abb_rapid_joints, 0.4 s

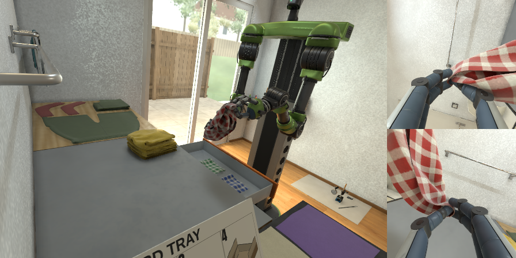R joints -30 1 99 37 -31 30, 624 86 1052, 98 21 5, 17 -88 43, 0, tips 0 -5 146, 12 3 148, -12 2 147. L joints 5 0 130 11 -71 -6, 638 227 1205, 98 -8 17, 16 -7 -98, 0, tips 0 6 146, 12 -7 147, -12 -5 147. Torso joints 678. Base. Camera 1238 724 1382, -59 -72 -36, -80 59 12
T_ROB_R: MoveAbsJ [-30.3,1.3,99.4,37.1,-30.8,30.3], vmax, fine, tool0;
T_ROB_R: g_MoveTo 0.0;
T_ROB_R: Set_thumb [0.0,-4.6,145.9];
T_ROB_R: Set_index [11.5,3.1,147.9];
T_ROB_R: Set_middle [-11.5,2.4,146.8];
T_ROB_L: MoveAbsJ [5.0,0.4,129.8,11.0,-71.3,-5.8], vmax, fine, tool0;
T_ROB_L: g_MoveTo 0.0;
T_ROB_L: Set_thumb [0.0,6.5,145.7];
T_ROB_L: Set_index [11.5,-6.5,147.3];
T_ROB_L: Set_middle [-11.5,-4.8,146.8];
Set_torso [678.3];
Set_base [0.0,0.0,0.0];

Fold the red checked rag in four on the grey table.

T_ROB_R: MoveAbsJ [-31.4,2.4,104.1,15.8,-37.2,38.9], vmax, fine, tool0;
T_ROB_R: Set_thumb [0.0,28.3,122.6];
T_ROB_R: Set_index [11.5,-24.7,131.0];
T_ROB_R: Set_middle [-11.5,-23.1,131.3];
T_ROB_L: MoveAbsJ [11.0,1.0,127.8,18.5,-71.1,-10.5], vmax, fine, tool0;
T_ROB_L: Set_thumb [0.0,-25.9,123.9];
T_ROB_L: Set_index [11.5,20.4,131.8];
T_ROB_L: Set_middle [-11.5,19.8,132.5];
